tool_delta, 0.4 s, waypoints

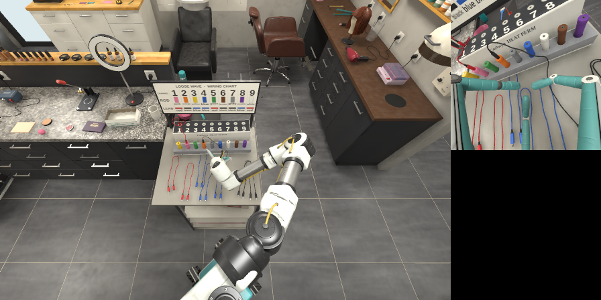R -63 1036 595, -13 74 66, 61 59 -53, 25, tips 0 -19 168, 16 10 168, -16 9 167. Base. Head -42 57. Camera 2044, 0 85 53, 100 0 0

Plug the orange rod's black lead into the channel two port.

R470661509451465490499t500499500i500500500m500500500 B500500500 E500500
